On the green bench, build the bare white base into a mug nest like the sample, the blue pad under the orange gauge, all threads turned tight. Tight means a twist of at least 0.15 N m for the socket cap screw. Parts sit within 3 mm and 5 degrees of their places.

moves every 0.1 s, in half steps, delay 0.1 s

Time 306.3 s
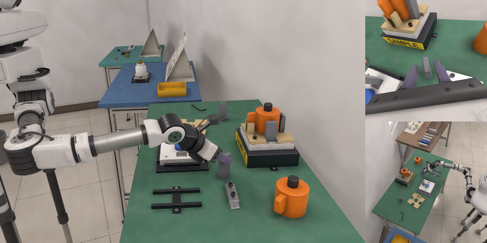C524 R530621451566564538550500413042e402590412

R509512505
hold
hold
R498500499500498500460
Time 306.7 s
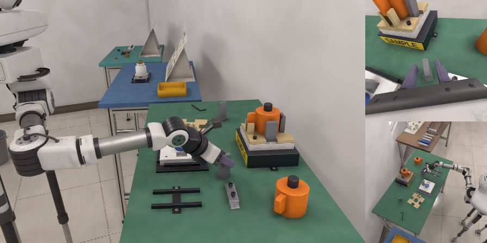C524 R532624452567564538550500413042e404591413

R498500499500498500460
R500500500500500500460
R500500500500500500461
hold
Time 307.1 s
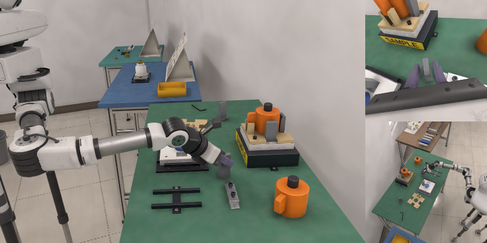C524 R532624452566564538550500413025e404592413

hold
hold
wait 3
R500480500
R495460503500504500500
